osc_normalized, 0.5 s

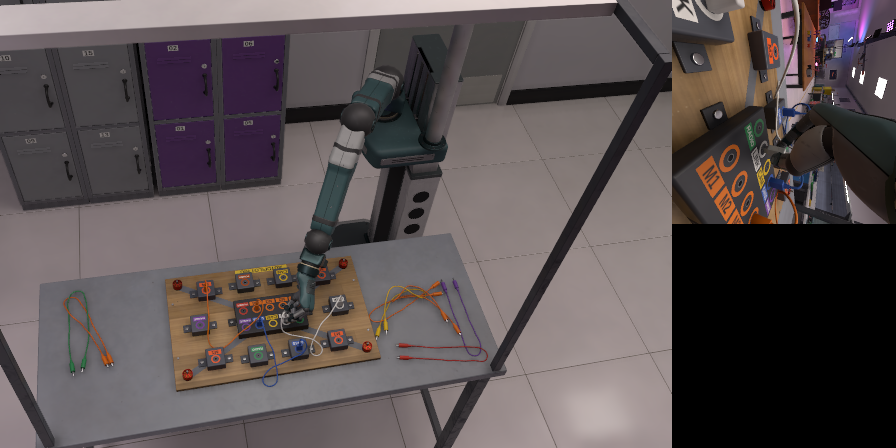R 492 614 67, 66 10 -74, -13 99 2, 0, tips 15 38 124, 16 57 124, 7 45 62. Base. Camera 789 1686 1846, -22 -60 -77, -97 24 10

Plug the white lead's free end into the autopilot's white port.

[-0.007, -0.009, -0.002, 0.052, 0.003, -0.029, 1.00, -0.009, -0.006, 0.001, 0.000, 0.000, 0.000, 0.000, 0.000, 0.000, 0.000, 0.000, 0.000]
